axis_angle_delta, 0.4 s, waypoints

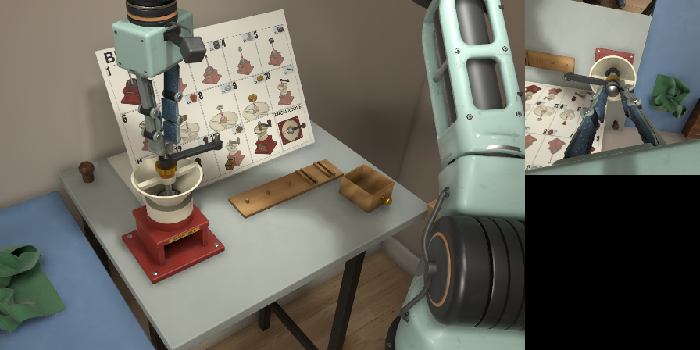R 500 -100 236, 0 0 -100, 3 100 0, 24. Base. Camera 82 413 679, 34 -71 -62, -88 -47 5

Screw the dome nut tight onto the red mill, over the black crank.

position: 0.0 0.0 -1.0; gripper: 1.6
base: 0.0 0.0 0.0
